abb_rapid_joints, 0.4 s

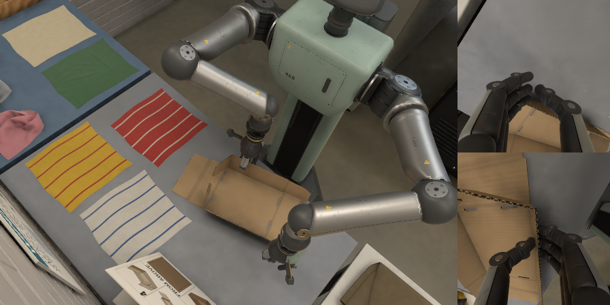R joints 103 8 -118 136 -67 -20 22, 328 -40 46, 20 5 -98, -95 -21 -21, 0, tips 0 -4 143, 23 10 146, 0 10 146, -23 11 146. L joints 107 38 -121 99 -68 10 -83, 542 236 80, 0 0 -100, 60 -80 0, 3, tips 0 11 145, 23 -10 147, 0 -10 147, -23 -10 147. Torso joints 706. Base. Camera 917 223 1202, -44 -25 -86, -61 78 8
T_ROB_R: MoveAbsJ [102.7,7.5,-117.7,136.1,-67.1,-20.4,21.7], vmax, fine, tool0;
T_ROB_R: g_MoveTo 0.0;
T_ROB_R: Set_thumb [0.0,-4.2,142.8];
T_ROB_R: Set_index [23.0,10.1,145.9];
T_ROB_R: Set_middle [0.0,10.5,145.6];
T_ROB_R: Set_ring [-23.0,10.5,145.7];
T_ROB_L: MoveAbsJ [106.8,37.9,-120.9,99.2,-67.8,9.7,-83.2], vmax, fine, tool0;
T_ROB_L: g_MoveTo 2.9;
T_ROB_L: Set_thumb [0.0,10.9,145.0];
T_ROB_L: Set_index [23.0,-9.8,146.8];
T_ROB_L: Set_middle [0.0,-9.7,146.6];
T_ROB_L: Set_ring [-23.0,-9.6,146.9];
Set_torso [706.3];
Set_base [0.0,0.0,0.0];

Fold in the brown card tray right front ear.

T_ROB_R: MoveAbsJ [102.4,7.5,-117.9,135.7,-67.0,-20.6,21.4], vmax, fine, tool0;
T_ROB_R: Set_thumb [0.0,13.6,132.1];
T_ROB_R: Set_index [23.0,-4.2,139.6];
T_ROB_R: Set_middle [0.0,-1.5,140.6];
T_ROB_R: Set_ring [-23.0,-1.5,140.8];
T_ROB_L: MoveAbsJ [105.3,37.8,-121.3,98.5,-66.7,8.6,-83.6], vmax, fine, tool0;
T_ROB_L: g_MoveTo 3.3;
T_ROB_L: Set_thumb [0.0,10.7,145.3];
T_ROB_L: Set_index [23.0,-10.0,147.2];
T_ROB_L: Set_middle [0.0,-9.5,147.2];
T_ROB_L: Set_ring [-23.0,-9.5,147.0];
